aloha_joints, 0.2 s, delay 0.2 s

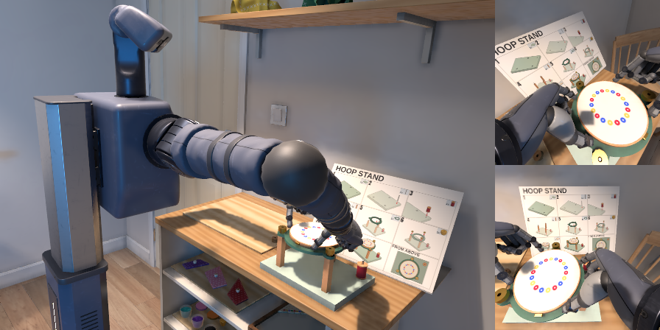R joints 48 100 -78 122 65 -13 67, 430 -364 147, 16 55 -82, 96 -28 0, 62, tips 13 -6 124, 14 99 126, 6 44 71, -10 41 63, -21 40 56. L joints 70 -1 -86 88 40 -60 83, 473 -236 149, -15 -39 -91, -94 35 0, 59, tips 15 4 124, 15 -97 125, 6 -44 74, -10 -41 66, -21 -39 59. Torso joints 720. Base. Camera -348 -893 600, 64 72 -26, 76 -65 4
[1.222, -0.017, -1.506, 1.543, 0.705, -1.050, 1.451, 0.62, 0.015, 0.004, 0.124, 0.015, -0.097, 0.125, 0.006, -0.044, 0.074, -0.010, -0.041, 0.066, -0.021, -0.039, 0.059, 0.829, 1.754, -1.354, 2.138, 1.132, -0.223, 1.161, 0.65, 0.013, -0.006, 0.124, 0.014, 0.099, 0.126, 0.006, 0.044, 0.071, -0.010, 0.041, 0.063, -0.021, 0.040, 0.056, 0.720, 0.000, 0.000, 0.000]

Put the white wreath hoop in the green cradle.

[1.222, -0.002, -1.504, 1.553, 0.707, -1.048, 1.446, 0.62, 0.015, 0.004, 0.124, 0.015, -0.097, 0.125, 0.006, -0.044, 0.075, -0.010, -0.041, 0.066, -0.021, -0.039, 0.058, 0.801, 1.766, -1.332, 2.128, 1.208, -0.206, 1.087, 0.67, 0.015, -0.008, 0.124, 0.015, 0.101, 0.126, 0.006, 0.044, 0.073, -0.010, 0.041, 0.066, -0.022, 0.040, 0.059, 0.720, 0.000, 0.000, 0.000]
